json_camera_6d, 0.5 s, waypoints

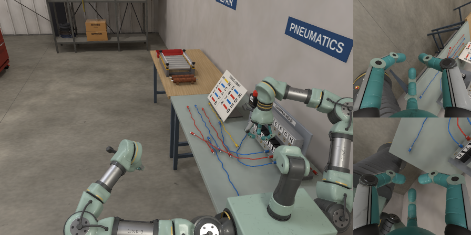R 358 86 1174, 0 85 53, 98 -12 19, 29, tips 0 -23 133, 19 11 132, -19 11 132. L -197 203 1151, -14 35 93, -12 -93 34, 31, tips 0 24 147, 20 -12 147, -20 -11 146. Base. Camera 1112, 4 -85 -52
{"right": {"position": [0.358, 0.086, 1.174], "rotation": [-0.219, -0.520, 0.826, 0.976, -0.116, 0.186], "gripper": 0.029, "thumb": [0.000, -0.023, 0.133], "index": [0.019, 0.011, 0.132], "middle": [-0.019, 0.011, 0.132]}, "left": {"position": [-0.197, 0.203, 1.151], "rotation": [-0.984, 0.062, -0.170, -0.117, -0.935, 0.335], "gripper": 0.031, "thumb": [0.000, 0.024, 0.147], "index": [0.020, -0.012, 0.147], "middle": [-0.020, -0.011, 0.146]}, "base": [0.000, 0.000, 0.000]}

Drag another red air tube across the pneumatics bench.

{"right": {"position": [0.357, 0.085, 1.174], "rotation": [-0.215, -0.520, 0.827, 0.977, -0.116, 0.181], "gripper": 0.029, "thumb": [0.000, -0.023, 0.133], "index": [0.020, 0.011, 0.133], "middle": [-0.020, 0.011, 0.133]}, "left": {"position": [-0.197, 0.203, 1.151], "rotation": [-0.983, 0.066, -0.170, -0.121, -0.933, 0.338], "gripper": 0.031, "thumb": [0.000, 0.024, 0.147], "index": [0.021, -0.012, 0.147], "middle": [-0.021, -0.012, 0.146]}, "base": [0.013, -0.126, -0.003]}
